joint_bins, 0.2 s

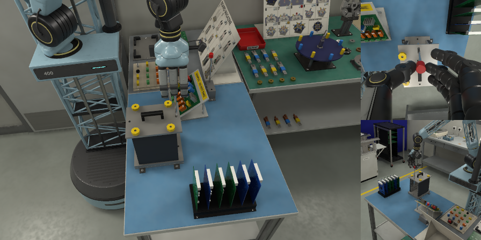R joints -60 17 -12 112 1 49 53, 447 431 356, 6 0 -100, 99 -10 6, 15, tips 0 -21 176, 30 27 178, 0 18 177, -30 27 178. Torso joints 629. Base. Camera 1102 378 928, -66 7 -75, 14 99 -4

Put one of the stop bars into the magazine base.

129 137 130 134 130 114 128 1 128 128 128 128 128 128 128 128 128 128 128 128 128 128 128 128
